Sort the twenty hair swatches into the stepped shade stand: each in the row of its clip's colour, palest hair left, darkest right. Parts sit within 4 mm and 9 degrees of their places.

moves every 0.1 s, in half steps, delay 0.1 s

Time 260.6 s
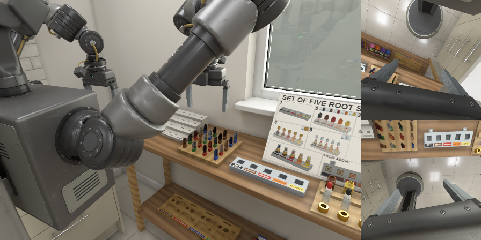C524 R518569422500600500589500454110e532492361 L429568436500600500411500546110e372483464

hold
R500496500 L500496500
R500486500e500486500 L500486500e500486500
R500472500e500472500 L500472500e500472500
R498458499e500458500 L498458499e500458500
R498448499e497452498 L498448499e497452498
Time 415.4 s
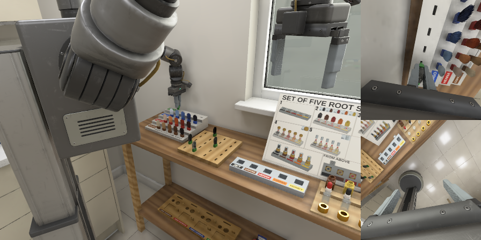C524 R558532360500600500539500408110e530455304 L488624572500600500436500423011e440522551

L498520499
L500516500
hold
hold
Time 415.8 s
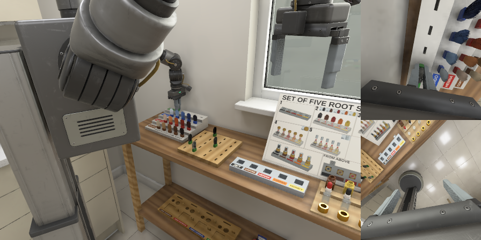C524 R558532360500600500539500408110e530455304 L488629572500600500436500423011e441525550

hold
L500502500500500500514
hold
hold
hold
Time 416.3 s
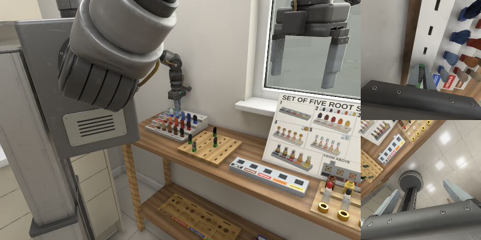C524 R558532360500600500539500408110e530455304 L488629572500600500436500423019e441525550

hold
hold
L498486499
L500464500
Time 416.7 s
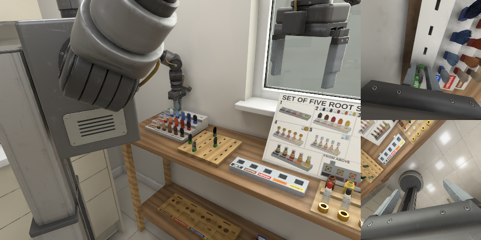C524 R558532360500600500539500408110e530455304 L488628572500600500436500423025e441525550

L500438496500494500500
L501420487500484500500
L504426460500472500500
L510452421500460500500
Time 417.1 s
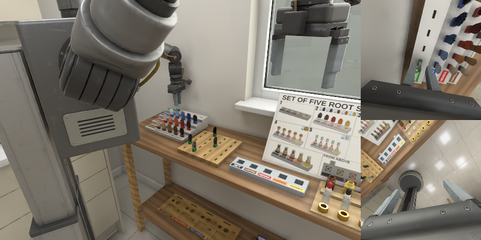C524 R558532360500600500539500408110e530455304 L488616570501600500441501419025e438520551

L514482393499452502500e494492501
L518502383499448502500e511502498
L519512381499448502500e525508494
L519516381499448502500e535516494
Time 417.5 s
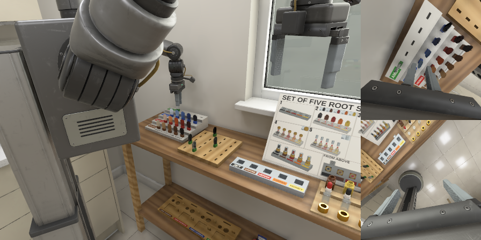C524 R558532360500600500539500408110e530455304 L491613550500600500470500405025e436517552

Re498498499 L521514381498448499500e544514490
L522516384498448499500
L524514385500448500500
L525514383500448500500
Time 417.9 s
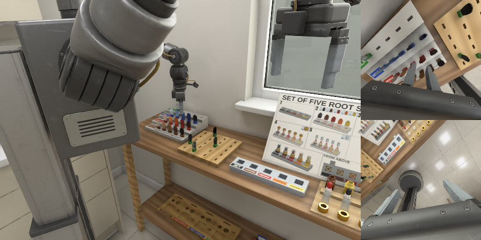C524 R558532360500600500539500408110e530455304 L495616527500600500505500400025e444520550

L526514381500448500500
L526516384497448501500
L528516385497448501500e589522453
L529516388500448500500e590518448
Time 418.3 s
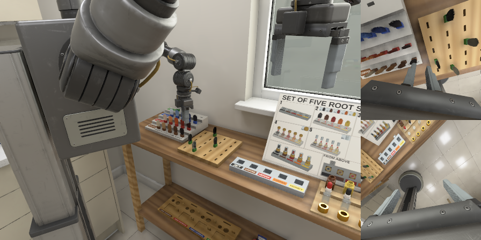C524 R558532360500600500539500408110e530455304 L500619504500600500539500408025e459525544

L528518390500450500500e594508439
L527520398500448500500e586510436
L525520416500454500500e570512443
L520520432500466500500
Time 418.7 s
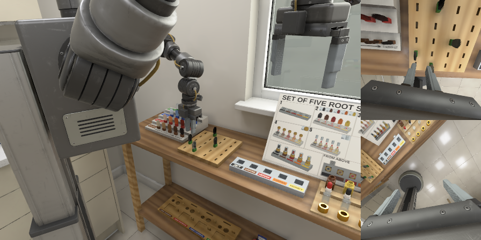C524 R558532360500600500539500408110e530455304 L505623483500600500569500427025e477527532

L513518454500480500500
L507514471
L504510486
L503506495
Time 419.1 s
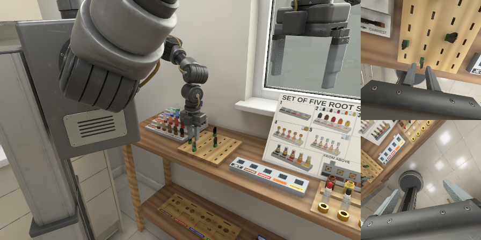C524 R558532360500600500539500408110e530455304 L508626474500600500577500436025e485531524

hold
hold
hold
hold
L498530499
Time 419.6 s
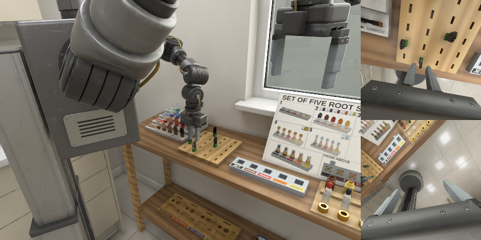C524 R558532360500600500539500408110e530455304 L508627474500600500577500436025e486532523

L498558499
L497568501
L499552502
L500532500
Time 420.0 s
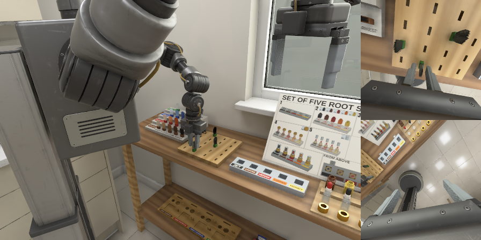C524 R558532360500600500539500408110e530455304 L508637474500600500577500436025e485538522

L500518500
hold
hold
L500500500
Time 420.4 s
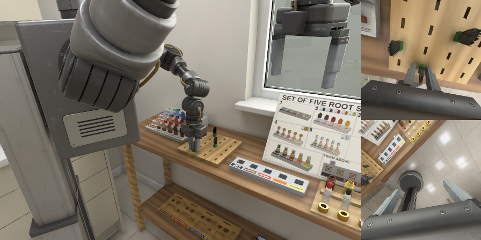C524 R558532360500600500539500408110e530455304 L508640474500600500577500436025e485542521

L500500500498500499475
hold
L500500500500500500500
hold
hold
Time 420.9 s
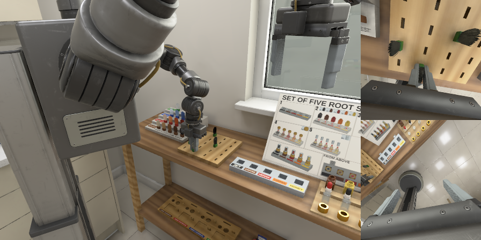C524 R558532360500600500539500408110e530455304 L508640474500600500577500436011e484542522

hold
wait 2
L500478500
L499452502500502500500
L498424506500510500500e503438514
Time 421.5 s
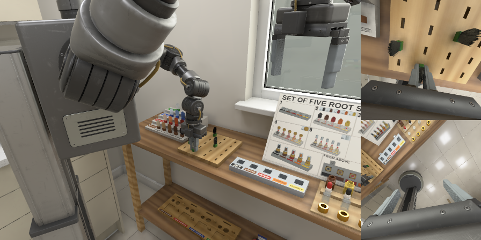C524 R558532360500600500539500408110e530455304 L508638474500600500577500436011e485539522

L495414516500522500500
L489418543500536500500
L483436572500546500500
L478456598499550502500
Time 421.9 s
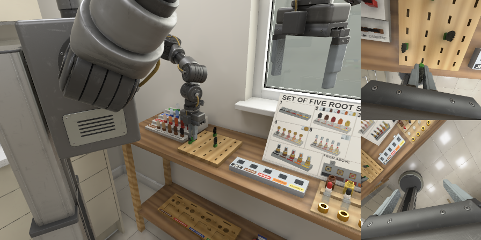C524 R558532360500600500539500408110e530455304 L507624477501600500568500426011e483528526

L477474606499550502500
L480482610500550500500
L481484609501552498500
L483482608502552501500e428470542
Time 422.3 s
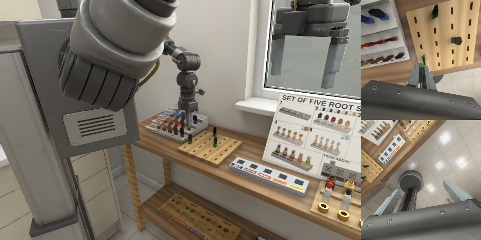C524 R558532360500600500539500408110e530455304 L503617497500600499539499408011e468521539

L483482608502552501500
L487482610500552500500
L485484609500552500500
L487484610501550498500
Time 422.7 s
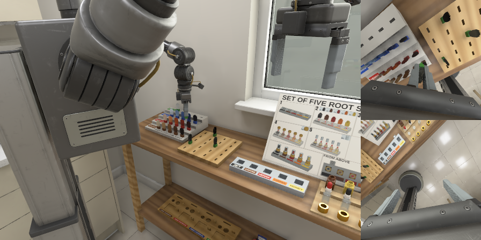C524 R558532360500600500539500408110e530455304 L500614519500600500504500400011e454517546

L488484608503550499500
L489484610502552501500
L492486609500552500500e478482505
L493492604500552500500
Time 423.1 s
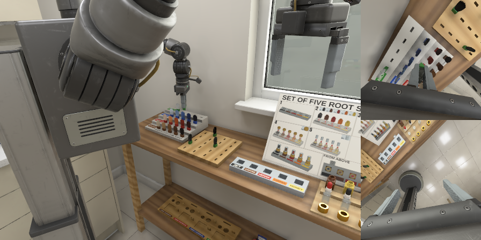C524 R558532360500600500539500408110e530455304 L498610540500600500470500405011e444514549

L494496596501550498500
L495502578503540499500
L496506562503528499500
L499508539502516501500e504514500
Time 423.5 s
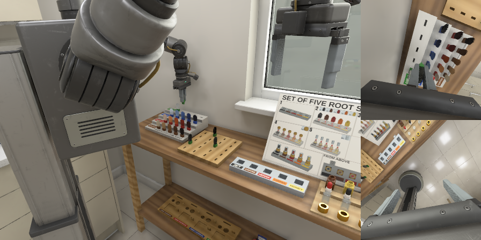C524 R558532360500600500539500408110e530455304 L497609559500600499441500419011e443512550

L498508522
L499508509
hold
hold
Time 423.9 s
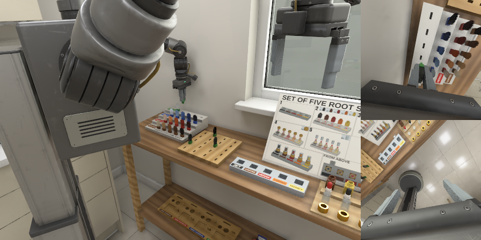C524 R558532360500600500539500408110e530455304 L496611565500600500436500424011e444514550

hold
hold
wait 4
L500530500
L501558498
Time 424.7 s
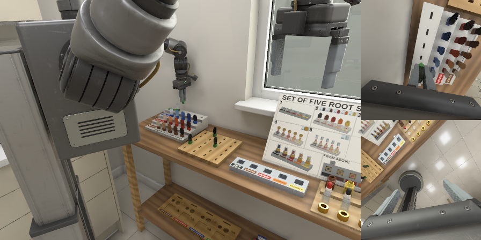C524 R558532360500600500539500408110e530455304 L496611565500600500436500423011e444514549

L498570499
L500560500
L500544500
L500532500
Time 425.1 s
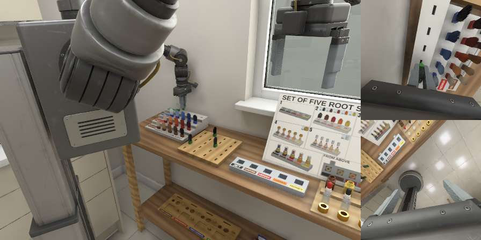C524 R558532360500600500539500408110e530455304 L496623565500600500436500423011e447521549

L500522500
L498518499
hold
hold
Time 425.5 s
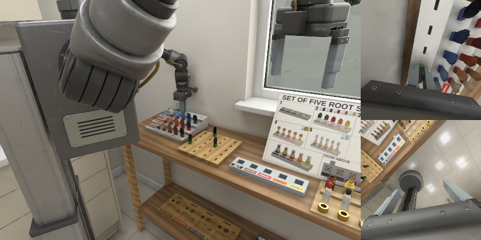C524 R558532360500600500539500408110e530455304 L496628565500600500436500423011e448524548

hold
L500500500500500500514
hold
hold
hold
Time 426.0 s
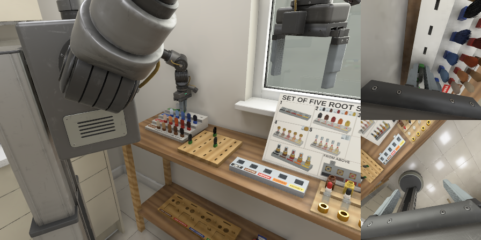C524 R558532360500600500539500408110e530455304 L496629565500600500436500423024e448525548

L500488500
L500466500
L500440496498494499500
L504418486498482499500
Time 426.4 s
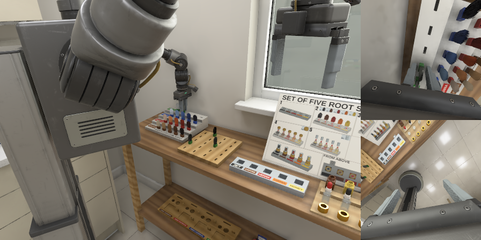C524 R558532360500600500539500408110e530455304 L496626565500600500436500423025e447523548

L513424461500466500500
L525448423500454500500
L536480395499446502500
L543502385499442502500
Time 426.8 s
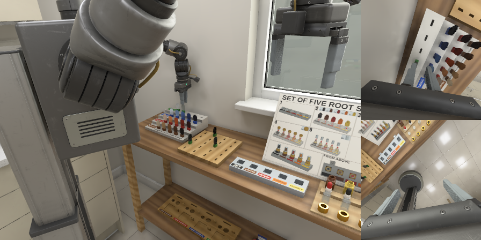C524 R558532360500600500539500408110e530455304 L499613558501600500452500412025e444517549

L545514381499442502500
L546518383500442500500e562518478
L546518383500442500500e569514470
L549518386500442500500
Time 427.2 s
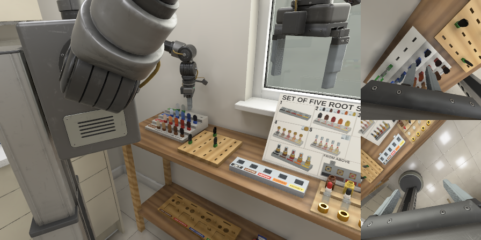C524 R558532360500600500539500408110e530455304 L507614535500600500490500401025e453519546

L549518386500442500500
L553518387498442499500
L555518388498442499500
L555518391500440500500
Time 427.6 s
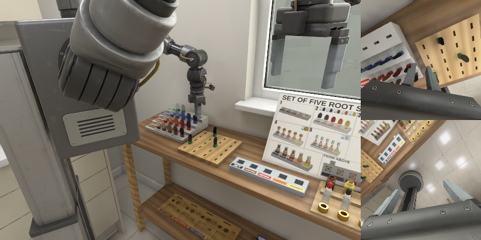C524 R558532360500600500539500408110e530455304 L517618512500600500528500404025e468524538

L555520395500440500500e585510431
L550522406500442500500e575510431
L542522423500450500500e556514441
L533522441500462500500
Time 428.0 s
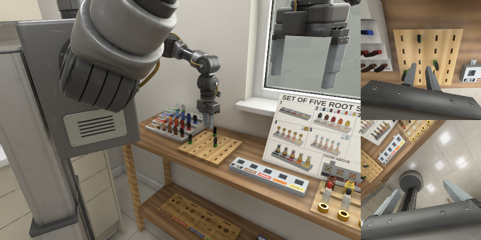C524 R558532360500600500539500408110e530455304 L528622491500600500564500423025e484528525

L523520460498478499500
L513516475498490499500
L508512488
hold
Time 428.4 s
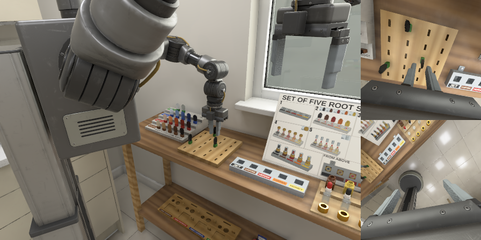C524 R558532360500600500539500408110e530455304 L533626482500600500577500436025e490532518

hold
L500500500
hold
hold
L499530502
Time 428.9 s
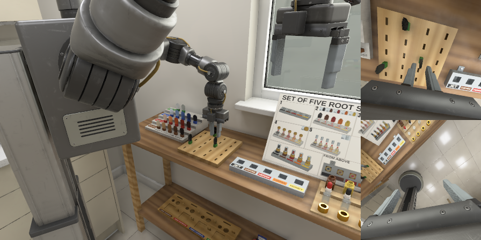C524 R558532360500600500539500408110e530455304 L533627481500600500577500436025e491532517

L500558500
L498568499
L502552501
L499534502
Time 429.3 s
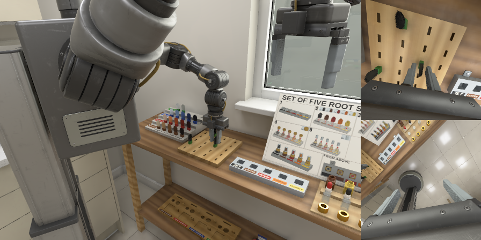C524 R558532360500600500539500408110e530455304 L533637481500600499577500436025e491538515

L500518500
L498508499
hold
hold
